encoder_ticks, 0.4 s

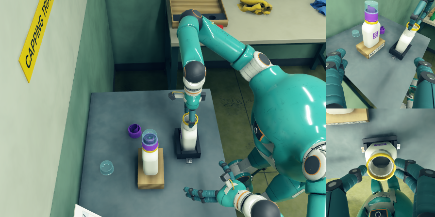R joints 147 67 -86 114 -58 90 3, 416 -106 994, -1 1 -100, -27 -96 0, 52, tips 0 -35 145, 12 34 146, -12 34 147. L joints 57 67 14 124 -73 76 -97, 463 164 1026, 31 -81 -49, -92 -39 7, 126, tips 0 75 145, 12 -74 147, -12 -74 147. Torso joints 344. Camera 743 582 1939, -20 -61 -76, -96 29 1
3716,2810,1068,3341,1383,3075,2081,52,0,-35,145,12,34,146,-12,34,147,2698,2808,2205,3457,1215,2912,947,126,0,75,145,12,-74,147,-12,-74,147,344

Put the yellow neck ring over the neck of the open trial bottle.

3706,2813,1065,3353,1372,3063,2085,37,0,-24,143,12,26,145,-12,25,145,2698,2808,2205,3457,1215,2912,947,126,0,75,145,12,-74,147,-12,-74,147,344
